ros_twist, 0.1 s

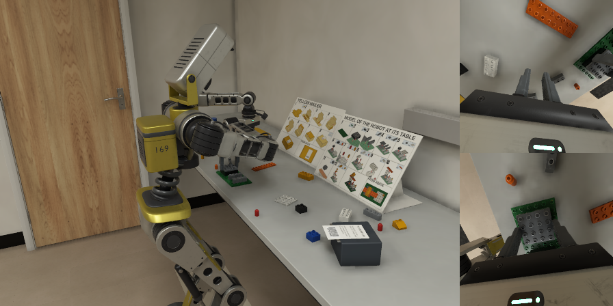R 287 223 43, 0 21 -98, 100 1 0, 63. L 440 331 113, -1 2 -100, -91 -42 0, 24. Base. Camera -290 -1291 644, 34 89 -32, 93 -37 -4

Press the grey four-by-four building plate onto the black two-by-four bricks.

right_twist: {linear: {x: 0.002, y: -0.003, z: -0.030}, angular: {x: 0.00, y: 0.00, z: 0.00}}
right_gripper: {position: 0.053}
left_twist: {linear: {x: 0.000, y: 0.000, z: 0.000}, angular: {x: 0.00, y: 0.00, z: 0.00}}
left_gripper: {position: 0.024}
cmd_vel: {linear: {x: 0.000, y: 0.000}, angular: {z: 0.00}}
